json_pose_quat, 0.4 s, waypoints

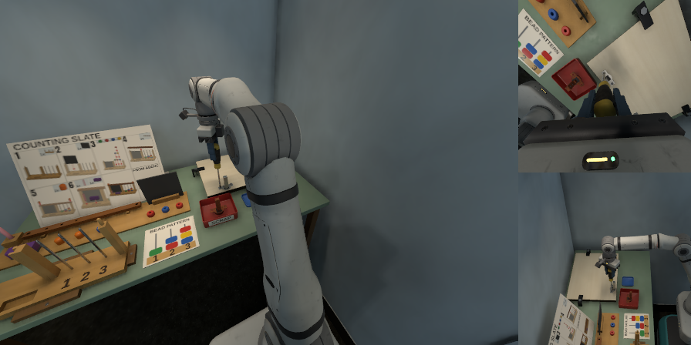R 591 24 194, -1 0 -100, 86 -51 0, 31. Base. Camera 2 113 515, 74 -34 -58, -42 -91 0
{"arm": {"position": [0.591, 0.024, 0.194], "rotation": [0.000, 0.870, 0.493, -0.004], "gripper": 0.031}, "base": [0.000, 0.000, 0.000]}

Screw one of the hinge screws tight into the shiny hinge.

{"arm": {"position": [0.593, 0.023, 0.198], "rotation": [0.000, 0.862, 0.507, -0.005], "gripper": 0.000}}
